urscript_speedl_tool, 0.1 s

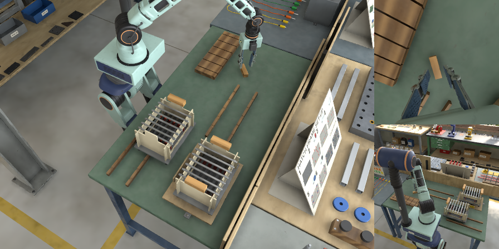R 304 1167 1211, 0 100 0, 98 0 20, 44. Base. Camera 1231, 0 82 58, 100 0 0

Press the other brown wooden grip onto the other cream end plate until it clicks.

speedl(in_tool([0.000, 0.000, 0.060, 0.09, 0.02, 0.00]), a=5)
rq_move(174)
set_base([0.000, 0.000, 0.00])
